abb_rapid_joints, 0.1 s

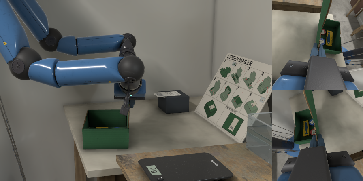R joints 19 21 75 50 -106 -94, 549 -206 1023, 5 76 -64, 100 -8 -2, 7. L joints 4 26 68 50 -100 -92, 571 85 1023, -7 -76 -64, -100 8 2, 7. Torso joints 830. Base. Camera 418 -1517 1379, 11 97 -23, 99 -12 0
T_ROB_R: MoveAbsJ [19.3,21.1,75.2,50.0,-106.1,-93.8], vmax, fine, tool0;
T_ROB_R: g_MoveTo 6.6;
T_ROB_L: MoveAbsJ [4.4,25.6,68.2,50.0,-100.1,-92.2], vmax, fine, tool0;
T_ROB_L: g_MoveTo 6.6;
Set_torso [830.2];
Set_base [0.0,0.0,0.0];

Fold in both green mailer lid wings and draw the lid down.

T_ROB_R: MoveAbsJ [20.3,14.9,84.3,50.8,-101.5,-87.4], vmax, fine, tool0;
T_ROB_R: g_MoveTo 0.4;
T_ROB_L: MoveAbsJ [4.8,18.9,78.6,50.4,-95.5,-85.0], vmax, fine, tool0;
T_ROB_L: g_MoveTo 0.2;
Set_base [0.1,0.0,0.0];
